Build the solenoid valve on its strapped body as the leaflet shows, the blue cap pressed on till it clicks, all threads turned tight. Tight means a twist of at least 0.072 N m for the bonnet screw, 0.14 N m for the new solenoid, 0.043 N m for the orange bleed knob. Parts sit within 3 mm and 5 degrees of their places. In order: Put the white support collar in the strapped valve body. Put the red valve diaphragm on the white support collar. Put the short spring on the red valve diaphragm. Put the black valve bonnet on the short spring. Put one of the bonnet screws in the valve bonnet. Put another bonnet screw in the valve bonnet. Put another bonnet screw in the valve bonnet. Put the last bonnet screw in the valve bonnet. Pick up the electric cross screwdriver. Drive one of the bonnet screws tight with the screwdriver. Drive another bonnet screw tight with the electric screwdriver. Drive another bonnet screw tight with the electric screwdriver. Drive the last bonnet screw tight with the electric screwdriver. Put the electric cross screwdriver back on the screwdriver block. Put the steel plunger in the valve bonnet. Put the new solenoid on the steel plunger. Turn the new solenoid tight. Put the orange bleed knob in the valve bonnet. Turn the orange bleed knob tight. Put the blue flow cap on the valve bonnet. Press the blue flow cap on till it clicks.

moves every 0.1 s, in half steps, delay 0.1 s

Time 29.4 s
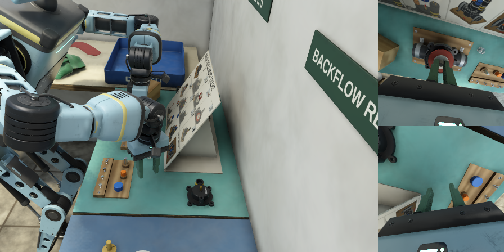C532 R478664442500600501416501446040e426589389 L463652503500600500504500400012e459596581

L500510500
L500510500
L500510500
L500510500
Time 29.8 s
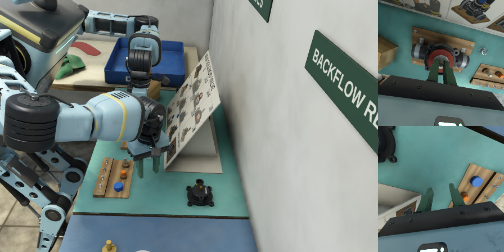C532 R478664442500600501416501446040e426589389 L463654504500600500504500400012e459597581

L500510500
L500510500
L500500500
hold
